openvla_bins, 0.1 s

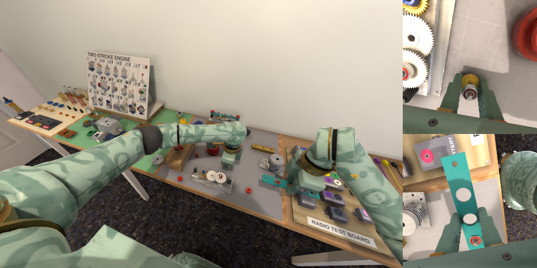R 294 171 445, -1 71 71, -34 66 -67, 27. L 117 141 618, 0 70 71, 34 -67 66, 24. Base. Head 20 45. Camera 560, 0 -71 -71

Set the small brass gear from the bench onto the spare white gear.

128 128 128 128 128 128 0 127 121 120 128 128 128 0 128 128 128 128 128
